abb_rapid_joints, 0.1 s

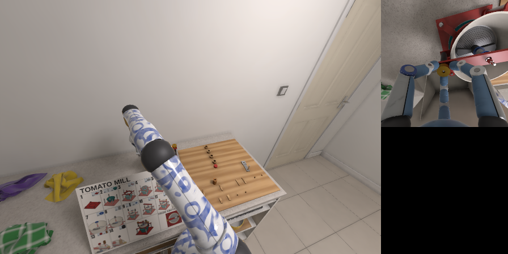R joints -34 47 -23 52 18 84 148, 602 236 1088, -1 0 -100, -68 -73 0, 26, tips 0 -21 146, 17 11 146, -20 10 147. Torso joints 579. Base. Camera 25 125 1621, 78 -24 -57, -30 -96 0
MoveAbsJ [-33.7,47.4,-23.5,52.0,17.5,83.7,148.4], vmax, fine, tool0;
g_MoveTo 26.3;
Set_thumb [0.0,-21.4,145.9];
Set_index [16.5,10.6,145.7];
Set_middle [-20.0,10.2,146.6];
Set_torso [579.4];
Set_base [0.0,0.0,0.0];

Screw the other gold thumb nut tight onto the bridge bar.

MoveAbsJ [-31.5,47.1,-18.5,51.7,14.0,83.4,124.2], vmax, fine, tool0;
g_MoveTo 32.0;
Set_thumb [0.0,-23.1,145.8];
Set_index [20.0,12.6,146.2];
Set_middle [-21.8,12.1,146.6];
Set_base [0.0,0.1,0.0];
